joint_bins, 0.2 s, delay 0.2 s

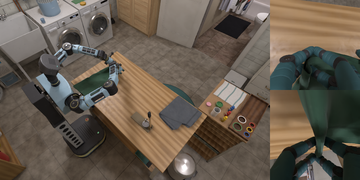R joints 106 22 -114 80 86 -49 -28, 640 -51 99, 49 19 -85, -8 98 17, 3, tips 19 0 130, 19 19 130, -19 5 132, -19 -5 132. L joints 99 24 -105 79 -101 56 -26, 644 56 102, 50 -17 -85, -2 -98 19, 0, tips 19 3 132, 19 -7 133, -19 -26 130, -19 -10 124. Torso joints 670. Base. Camera -22 -937 1334, 40 41 -82, 72 -69 1

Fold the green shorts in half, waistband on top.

138 137 127 152 103 125 154 1 128 128 128 128 128 128 128 128 128 128 128 128 137 136 127 151 107 133 150 0 128 128 128 128 128 128 128 128 128 128 128 128 128 128 128 128
